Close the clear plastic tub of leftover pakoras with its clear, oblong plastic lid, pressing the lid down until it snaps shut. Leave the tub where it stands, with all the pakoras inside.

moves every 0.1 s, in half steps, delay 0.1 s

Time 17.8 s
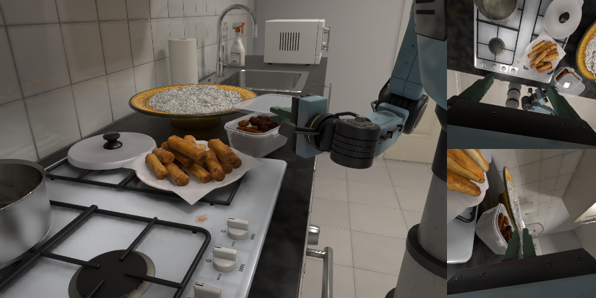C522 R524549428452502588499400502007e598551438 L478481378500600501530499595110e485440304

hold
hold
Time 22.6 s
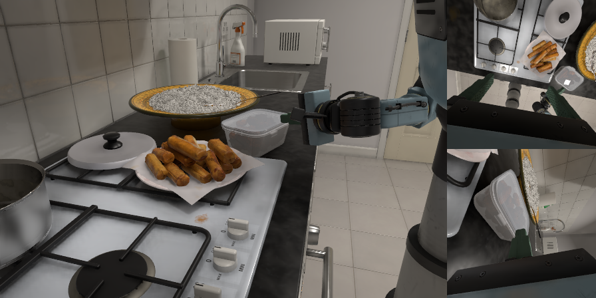C522 R531557447454534582483406530000e619543443 L478481378500600501530499595110e485440304

R460496530454500474500e449512512
R460498530451500474500e438514513
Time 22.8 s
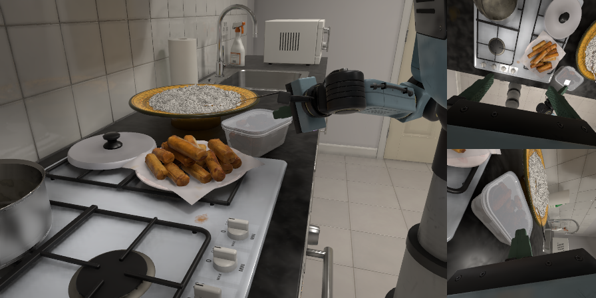C522 R527556450458552575475414545000e614545444 L478482378500600501530499595110e485440304

R460498527454500474500e430512509
R467506519463500480500
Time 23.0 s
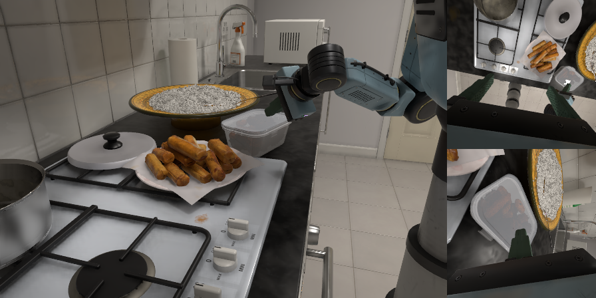C522 R522556453464568564467426559000e606546445 L478481378500600501530499595110e485440304

R475516513476500488500
R486524508488500494500
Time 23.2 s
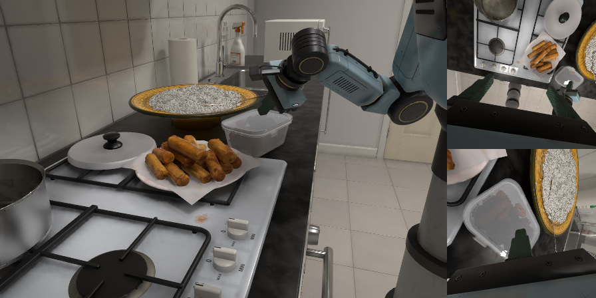C522 R519557455467575557463434566000e602547445 L478481378500600501530499595110e485440304

R494526505
R500526503
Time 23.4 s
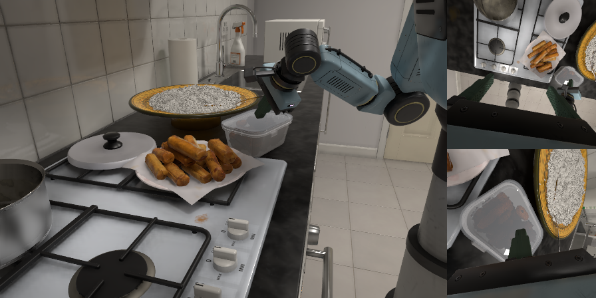C522 R518559456468577556463436567000e602547445 L478481378500600501530499595110e485440304

R501528502
R501536502
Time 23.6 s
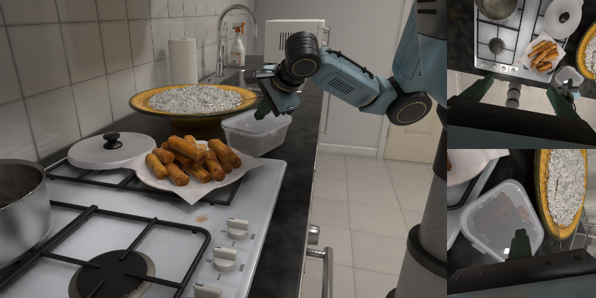C522 R518560456467576557464435566000e603547445 L478481378500600501530499595110e485440304

R501542502
R501546502
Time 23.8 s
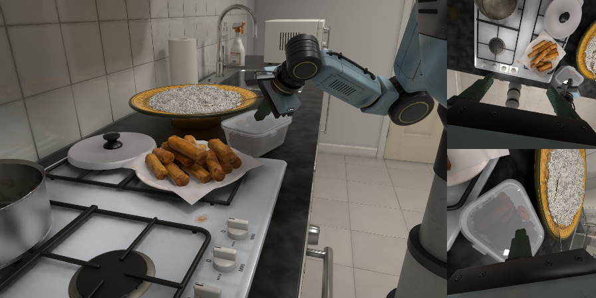C522 R518560456466575557465433566000e604547445 L479481378500600501530499595110e485440304

R501548502
R501550502
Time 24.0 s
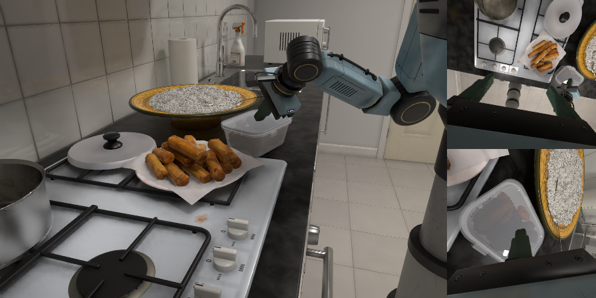C522 R518561456466574558465432565000e604547445 L479481377500600501530499595110e485440304

hold
R496504505500500500510
